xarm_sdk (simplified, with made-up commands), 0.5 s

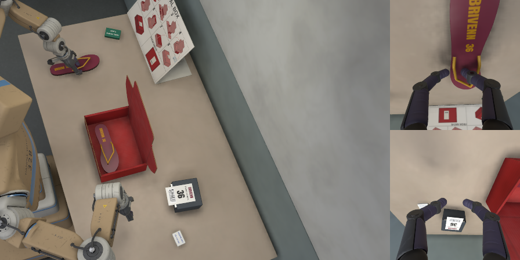R 397 -283 155, 25 0 -97, -1 100 0, 32, tips 0 -25 146, 0 24 146. L 366 423 31, 36 1 -93, -4 100 0, 22, tips 0 20 146, 0 -19 146. Base. Camera 234 -587 1760, 29 30 -91, 93 -32 19
right.set_servo_cartesian([396.6, -283.4, 154.9, 179.9, 14.7, -179.6])
right.set_gripper_position(213)
right.move_thumb(0.0, -24.6, 145.9)
right.move_index(0.0, 23.6, 146.3)
left.set_servo_cartesian([366.4, 422.8, 31.1, 180.0, 21.2, -177.8])
left.set_gripper_position(149)
left.move_thumb(0.0, 19.7, 145.8)
left.move_index(0.0, -19.0, 146.3)
base.move(0.0, 0.0, 0.0)

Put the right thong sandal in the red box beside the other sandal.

right.set_servo_cartesian([396.7, -283.4, 154.7, 179.9, 14.7, -179.6])
right.set_gripper_position(211)
right.move_thumb(0.0, -24.7, 145.9)
right.move_index(0.0, 23.7, 146.3)
left.set_servo_cartesian([366.0, 422.8, 30.7, 180.0, 21.3, -177.8])
left.set_gripper_position(78)
left.move_thumb(0.0, 13.8, 145.8)
left.move_index(0.0, -13.4, 146.3)
